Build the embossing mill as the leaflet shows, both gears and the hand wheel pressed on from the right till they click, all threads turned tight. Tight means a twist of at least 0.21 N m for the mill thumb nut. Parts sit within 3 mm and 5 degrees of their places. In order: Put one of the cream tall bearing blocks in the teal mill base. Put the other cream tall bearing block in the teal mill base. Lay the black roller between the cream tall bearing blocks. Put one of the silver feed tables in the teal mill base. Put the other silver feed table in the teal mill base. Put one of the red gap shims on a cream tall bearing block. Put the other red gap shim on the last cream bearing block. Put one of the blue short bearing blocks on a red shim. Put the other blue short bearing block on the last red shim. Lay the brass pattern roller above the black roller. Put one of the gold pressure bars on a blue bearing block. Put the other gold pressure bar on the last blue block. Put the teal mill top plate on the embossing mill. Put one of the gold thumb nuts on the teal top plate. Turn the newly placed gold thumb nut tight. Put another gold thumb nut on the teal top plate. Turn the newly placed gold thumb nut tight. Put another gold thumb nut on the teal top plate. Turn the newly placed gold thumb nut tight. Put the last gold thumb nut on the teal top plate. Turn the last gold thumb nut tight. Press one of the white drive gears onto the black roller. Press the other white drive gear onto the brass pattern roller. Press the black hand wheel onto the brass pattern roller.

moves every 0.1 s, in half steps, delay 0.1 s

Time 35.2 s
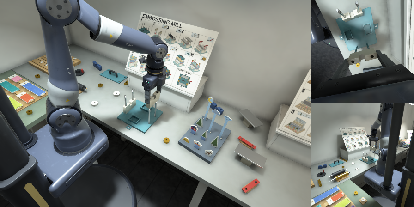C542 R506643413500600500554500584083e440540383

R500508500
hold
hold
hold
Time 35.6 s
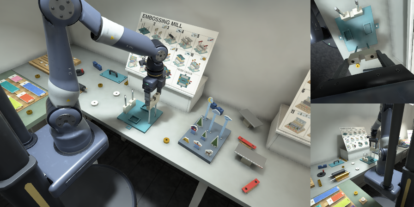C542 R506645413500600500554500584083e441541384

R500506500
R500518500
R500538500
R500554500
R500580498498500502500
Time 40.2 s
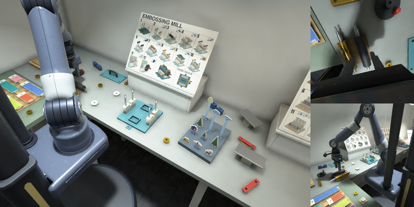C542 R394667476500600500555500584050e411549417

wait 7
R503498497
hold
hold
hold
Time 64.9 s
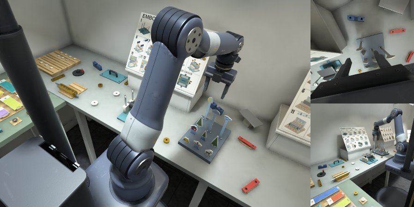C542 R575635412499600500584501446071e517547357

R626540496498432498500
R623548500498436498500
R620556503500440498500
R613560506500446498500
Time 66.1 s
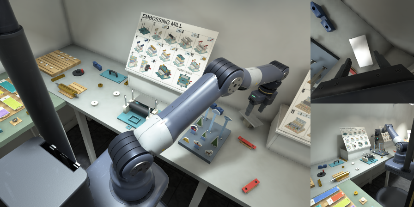C542 R627662413500600499594500535071e556584371

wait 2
R498498500
hold
R496498499
hold
R498498500
hold
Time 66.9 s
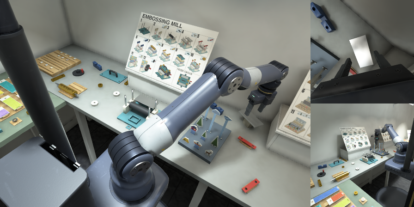C542 R627662413500600499594500535071e556584371

R498506498
R498514498
R499526496502500500500
R499532496
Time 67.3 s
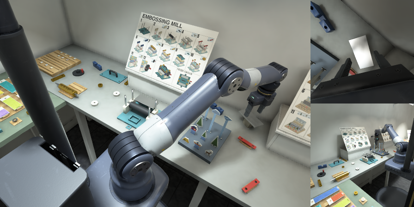C542 R627664413500600500594500535071e556584371

R498528498
R498520500
hold
hold
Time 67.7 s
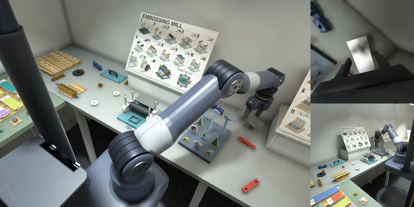C542 R627670413500600500594500535071e557586372

R500498498500500500474
hold
hold
hold
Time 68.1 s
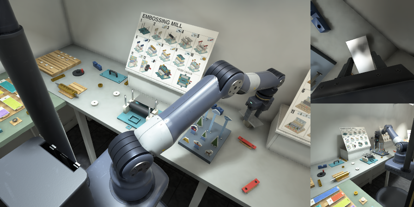C542 R627670413499600500594500535055e557587372

hold
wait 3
R498482500
R496462499
R486430499500496500500
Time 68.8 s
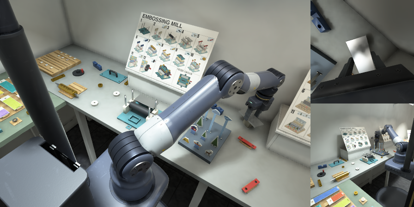C542 R627669413499600500594501535055e557586372

R470406498500492500500
R445394499500488498500
R421396497500484500500
R406406498500482500500
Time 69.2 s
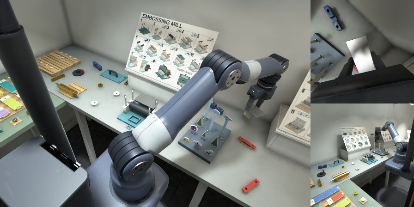C542 R621651413500600500591500540055e550574369

R398414499500480500500
R387422500500476502500
R382430499500476502500
R378442498500474500500
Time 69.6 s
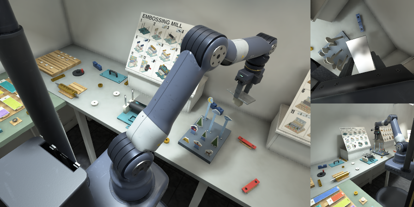C542 R599632413500600500584500554055e532556363

R376450498500474500500
R371460499500476502500
R369470499500476502500
R369480499500476500500
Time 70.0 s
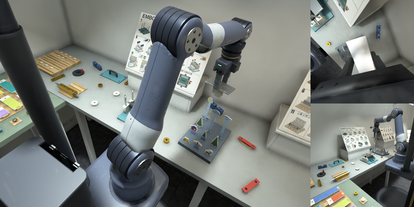C542 R572622413500600500573500569055e512545354

R369490499500478500500
R367500498500480502500
R367510498500482502500
R367520498500486502500
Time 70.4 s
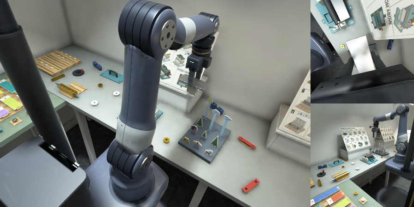C542 R543619412501600500560500580055e497540344

R369530499500492502500
R375540500500496502500
R377548500
R381560501
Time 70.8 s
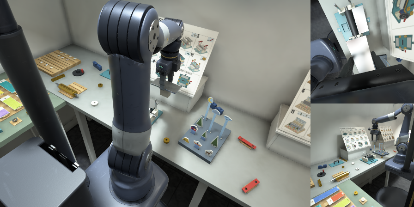C542 R515626412501600500554500584055e490539336

R389568501
R400578499
R416586499
R449590499
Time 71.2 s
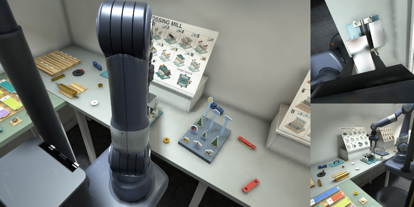C542 R491641412501600500554500584055e488539339

R477584501
R494564501
R500542500
R500520498
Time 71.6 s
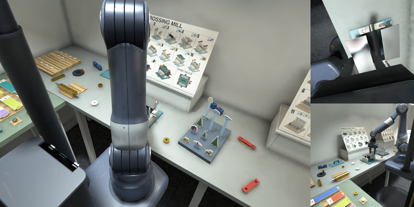C542 R484658412500600500554500584055e487541351

hold
hold
hold
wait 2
R504498499
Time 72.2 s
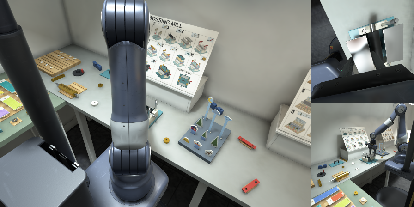C542 R483661412500600500554500584055e487541353

hold
hold
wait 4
R500502500
R502508500
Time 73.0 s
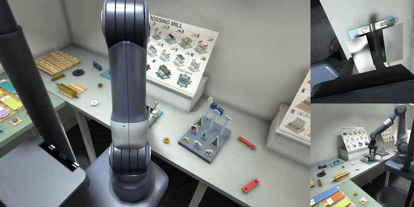C542 R484661412500600500554500584055e487541353

R502508500
R500508498
R500508498
R500506498
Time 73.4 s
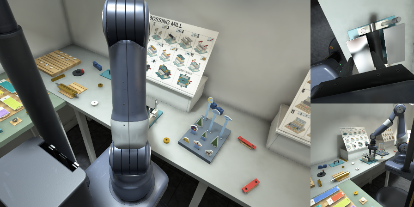C542 R484664412500600500554500584055e487542355

R502502498
hold
R500498500
hold
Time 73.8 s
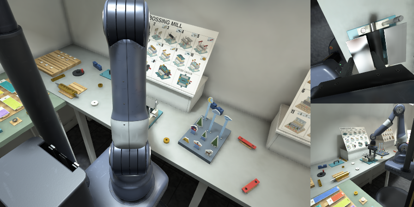C542 R484665412500600500554500584055e487542356

R500498498
R500502498
R502508498
R502508498
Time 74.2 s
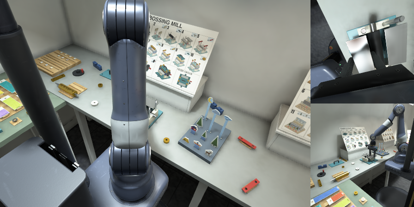C542 R484665412500600500554500584055e487542357

R500506498502502500510
R500502498500502500504
R500500498500500500500
hold
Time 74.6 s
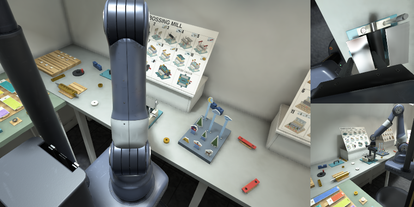C542 R484667412500600500555500584059e487543358

hold
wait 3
R500484498
R505468497500504500500
R526446493500512500500
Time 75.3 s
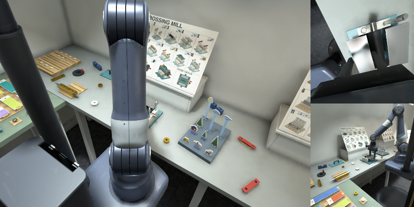C542 R484666412500600500554500584059e487542357

R550432488500520500540
R576432481500528500540
R597438476500534500537
R612448473500540500500
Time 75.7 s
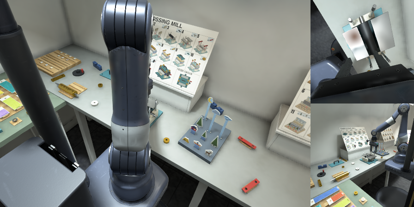C542 R494652410500600500566500575072e489540344

R616458472498544500500
R618466472498548498500
R620472473498552498500
R623476471498554498500
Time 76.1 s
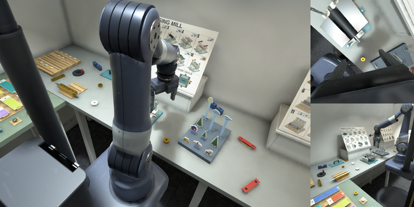C542 R519642404499600500587500550100e491539337

R625480471498556500500
R625486471498556500500
R623490471498554498500
R623492471498554498500
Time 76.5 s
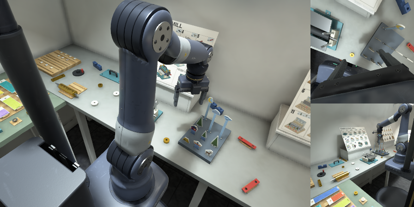C542 R545638398499600500599501510100e497540341

R625494471500554498500
R625498471500554498500
R623500471498552498500
R625504471498548498500
